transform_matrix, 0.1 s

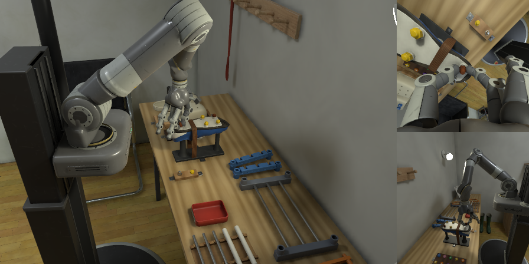R 342 315 191, 0 0 -100, -69 -72 1, 12, tips 0 -19 175, 30 100 174, 0 16 177, -30 99 174. Base. Camera 305 -910 937, 8 84 -54, 100 -8 2
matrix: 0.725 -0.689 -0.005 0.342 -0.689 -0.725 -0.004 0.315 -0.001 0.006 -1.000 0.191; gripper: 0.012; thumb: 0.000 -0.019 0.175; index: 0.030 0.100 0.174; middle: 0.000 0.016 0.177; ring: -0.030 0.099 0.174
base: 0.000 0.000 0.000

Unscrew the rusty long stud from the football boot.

matrix: 0.918 -0.397 0.001 0.342 -0.397 -0.918 -0.004 0.315 0.002 0.003 -1.000 0.192; gripper: 0.000; thumb: 0.000 0.007 0.162; index: 0.030 0.098 0.175; middle: 0.000 -0.023 0.155; ring: -0.030 0.095 0.176
base: 0.000 0.000 0.001
